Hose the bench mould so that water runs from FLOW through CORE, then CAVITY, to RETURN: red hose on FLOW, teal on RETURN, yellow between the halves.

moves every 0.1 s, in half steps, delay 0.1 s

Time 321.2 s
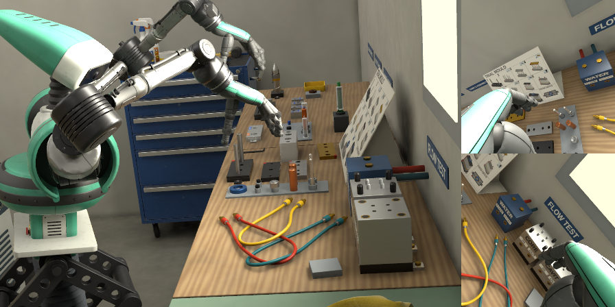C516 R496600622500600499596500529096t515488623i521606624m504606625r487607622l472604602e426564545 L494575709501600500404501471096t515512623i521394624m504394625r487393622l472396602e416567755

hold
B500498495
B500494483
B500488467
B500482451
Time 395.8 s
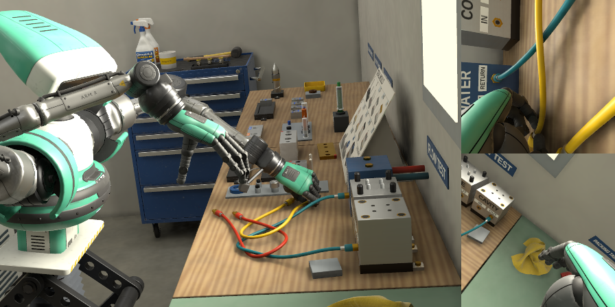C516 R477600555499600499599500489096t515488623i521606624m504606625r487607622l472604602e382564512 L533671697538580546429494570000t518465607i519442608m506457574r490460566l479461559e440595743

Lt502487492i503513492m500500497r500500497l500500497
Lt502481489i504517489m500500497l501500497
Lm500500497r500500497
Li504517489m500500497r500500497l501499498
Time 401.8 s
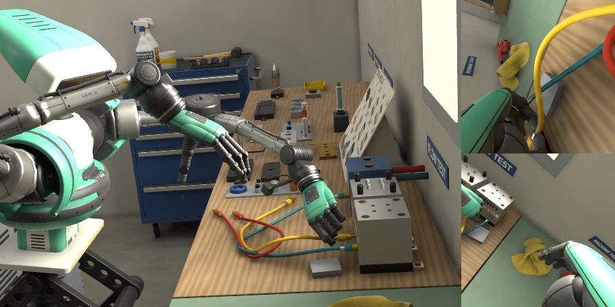C516 R477600555499600499599501489096t515488623i521606624m504606625r487607622l472604602e382563512 L539661609551585491519500598000t517464607i519445609m506455563r490457556l478458551e466602696

L511498506500500500500
L514498506t501489494i502511493
L518498505t502487493i503513492
L520500503t502485492i502514491
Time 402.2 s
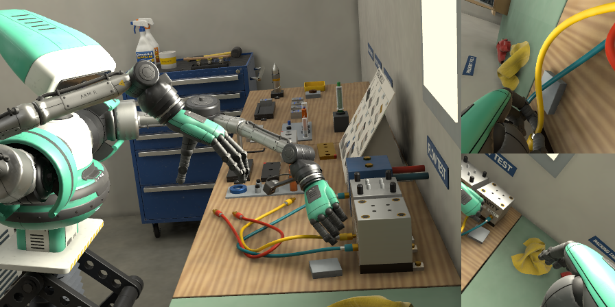C516 R477600555500600499599500489096t515488623i521606624m504606625r487607622l472604602e381563512 L541661609551585490519500598000t518464606i520445608m506455563r490457556l478458551e466603695

L523500503t501484491i501515490
L530498508t502482490i503517489
L535496508t502481489
L534500506i503518488
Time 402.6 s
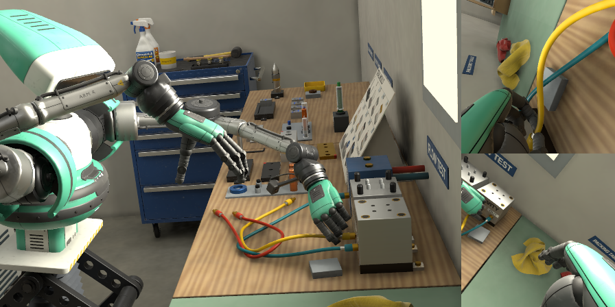C516 R476600555500600499599500489096t515488623i521606624m504606625r487607622l472604602e381563512 L542661609551586490520500598000t518463606i519445608m506455563r490457556l478458551e466604693

L532498508i503518489
L531498506
L523498503
L513496502
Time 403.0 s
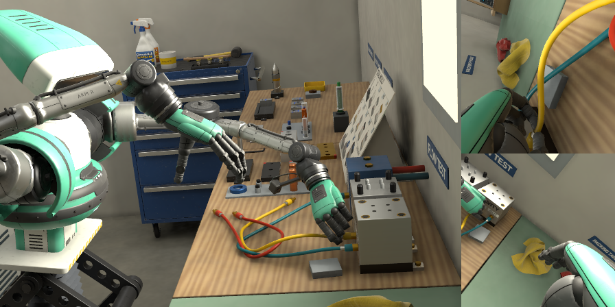C516 R476599555500600499599500489096t515488623i521606624m504606625r487607622l472604602e381563512 L543661609550586490520500598000t518463605i519445607m506455563r490457556l478458551e466606691

L501496499e503486509
L493496496e501484510
L493498496
hold
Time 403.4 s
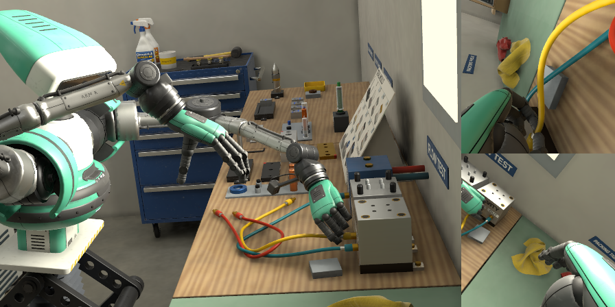C516 R477600555499600499599501489096t515488623i521606624m504606625r487607622l472604602e382564512 L543661609552585491519499598000t518463606i519445608m506455563r490457556l478458551e467603694

L497498497
hold
hold
L499498499
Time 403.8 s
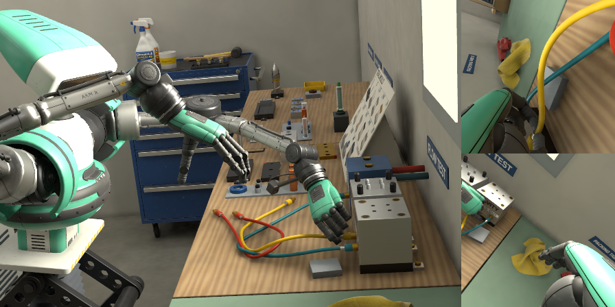C516 R477600555499600499599501489096t515488623i521606624m504606625r487607622l472604602e382563512 L542661609551585491519500598000t518464606i519445608m506455563r490457556l478458551e467603694

L500498500i504517488
L501498501t502486492i503512491m500501503r500501502l500501501
Lt501497498i501501497m500502507r500502506l501502506
Lt500505500i499493499m500501509r500504507
Lt500507501i499491500m500500505r500502507l501502507
